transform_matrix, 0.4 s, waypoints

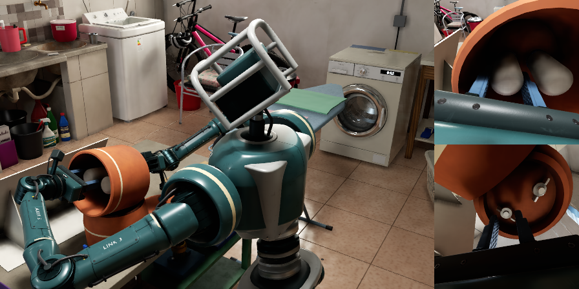R 465 19 213, 0 97 23, -91 -9 40, 29. L 466 147 247, -1 -97 -24, -97 7 -23, 48. Base. Camera -447 901 865, 50 -76 -41, -84 -55 0
right matrix: -0.414 -0.910 0.002 0.465 0.213 -0.094 0.973 0.019 -0.885 0.403 0.233 0.213; gripper: 0.029
left matrix: -0.241 -0.971 -0.007 0.466 -0.234 0.065 -0.970 0.147 0.942 -0.232 -0.242 0.247; gripper: 0.048
base: 0.000 0.000 0.000

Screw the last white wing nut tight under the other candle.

right matrix: 0.371 -0.929 0.001 0.466 0.220 0.089 0.971 0.019 -0.902 -0.360 0.237 0.214
left matrix: 0.618 -0.786 -0.008 0.467 -0.194 -0.142 -0.971 0.148 0.762 0.601 -0.240 0.247; gripper: 0.045
